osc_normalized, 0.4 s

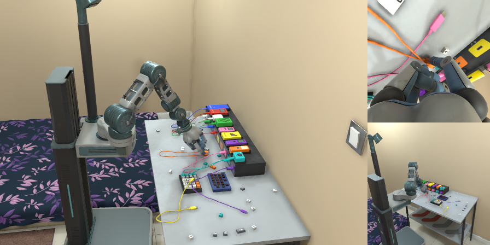R 540 38 33, 53 -1 -85, 85 -1 53, 0, tips 0 21 128, 15 0 161, 0 -19 95, -15 0 161. Base. Camera 322 -1707 1115, 6 89 -46, 100 -6 2

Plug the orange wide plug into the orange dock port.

[0.125, 0.181, 0.106, -0.022, 0.010, 0.213, 1.00, 0.000, 0.000, 0.000, 0.000, 0.000, 0.000, 0.000, 0.000, 0.000, 0.000, 0.000, 0.000, 0.000, 0.000, 0.000]
